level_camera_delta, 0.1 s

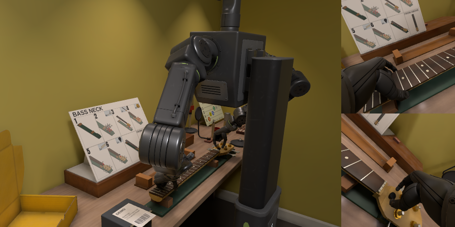R 272 500 1344, 0 100 1, -84 0 55, 15, tips 13 20 104, 13 58 106, 6 37 62, -8 34 55, -18 33 50. L 6 520 940, 24 90 37, 84 0 -55, 34, tips 12 -8 105, 12 -71 105, 5 -38 53, -8 -36 47, -18 -35 43. Base. Camera 525, 1 24 97, 100 -3 0

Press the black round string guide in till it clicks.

R499508500500500500501t500500500i500500500m500500500r500500500l500500499 L500499500500500500485t501486499i501515499m500500500r500500500l500500500 B500500500
